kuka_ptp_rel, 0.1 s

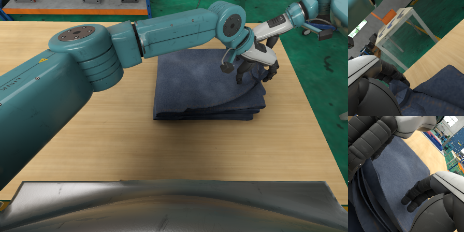R joints 82 43 -68 60 118 -82 -79, 571 -259 95, 0 13 -99, -1 99 13, 56, tips 15 9 125, 21 82 125, 4 79 126. L joints 87 -12 -85 60 93 -46 -25, 465 -246 101, 1 -19 -98, -2 98 -19, 59, tips 16 -10 124, 21 -84 125, 4 -84 125. Torso joints 257. Base. Head 0 63. Camera 151 0 471, 45 0 -89, 0 -100 0

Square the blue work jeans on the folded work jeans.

R: PTP_REL {A1 0.39, A2 0.13, A3 -0.28, A4 0.28, A5 -0.64, A6 -0.17, A7 0.44}
R: GRIP(58.5)
R: SET_index({index_x -0.4, index_y -1.1, index_z -0.3})
L: PTP_REL {A1 -0.50, A2 0.28, A3 0.41, A4 0.47, A5 -0.12, A6 0.95, A7 -0.33}
L: GRIP(59.3)
